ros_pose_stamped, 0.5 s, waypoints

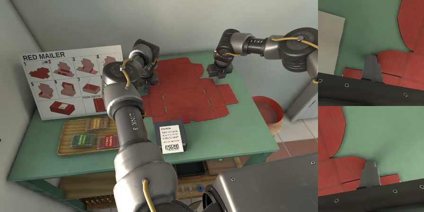R 716 -136 15, 26 -10 -96, -3 -100 9, 0. L 726 239 15, 27 8 -96, -3 -100 -9, 0. Base. Camera 58 261 706, 62 -8 -78, -18 -98 -4
right_pose: {position: {x: 0.7157, y: -0.1365, z: 0.0147}, orientation: {x: 0.990, y: -0.008, z: 0.130, w: 0.048}}
right_gripper: {position: 0.0000}
left_pose: {position: {x: 0.7260, y: 0.2386, z: 0.0147}, orientation: {x: -0.990, y: 0.020, z: -0.134, w: 0.041}}
left_gripper: {position: 0.0000}
base: {forward: 0.0000, left: 0.0000, turn_left: 0.000}

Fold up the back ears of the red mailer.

right_pose: {position: {x: 0.7164, y: -0.1299, z: 0.0245}, orientation: {x: 0.990, y: -0.008, z: 0.130, w: 0.047}}
left_pose: {position: {x: 0.7267, y: 0.2314, z: 0.0245}, orientation: {x: -0.990, y: 0.021, z: -0.133, w: 0.039}}
